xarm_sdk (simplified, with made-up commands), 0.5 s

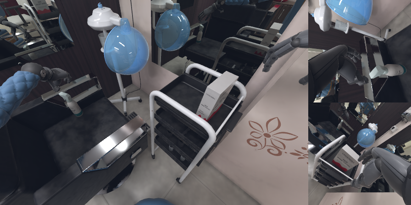R 481 -363 537, 7 -3 -100, 70 71 3, 68, tips 17 4 123, 27 88 125, 6 89 125, -16 89 121. L 758 509 263, 17 47 -87, -94 34 0, 66, tips 17 -6 124, 27 -88 125, 6 -88 125, -16 -88 121. Camera 194 -2 746, 66 -1 -75, -2 -100 0
right.set_servo_cartesian([480.7, -362.6, 536.9, 178.3, 4.0, 135.2])
right.set_gripper_position(602)
right.move_thumb(17.0, 4.5, 123.3)
right.move_index(27.4, 88.5, 124.7)
right.move_middle(5.6, 89.5, 124.7)
right.move_ring(-16.3, 88.8, 121.2)
left.set_servo_cartesian([757.8, 509.1, 263.1, -180.0, 30.0, -110.1])
left.set_gripper_position(580)
left.move_thumb(17.0, -5.8, 124.1)
left.move_index(27.3, -87.6, 124.9)
left.move_middle(5.6, -88.1, 124.6)
left.move_ring(-16.3, -88.2, 121.1)

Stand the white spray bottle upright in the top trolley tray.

right.set_servo_cartesian([480.8, -362.6, 536.9, 178.2, 4.1, 135.2])
right.set_gripper_position(603)
right.move_thumb(17.2, 4.4, 123.2)
right.move_index(27.8, 88.4, 124.7)
right.move_middle(5.6, 89.8, 124.5)
right.move_ring(-16.3, 88.9, 121.2)
left.set_servo_cartesian([752.9, 514.6, 250.2, -179.9, 27.3, -110.1])
left.set_gripper_position(413)
left.move_thumb(17.0, -15.4, 124.1)
left.move_index(26.2, -76.7, 124.9)
left.move_middle(5.6, -76.6, 124.6)
left.move_ring(-15.2, -76.7, 121.1)
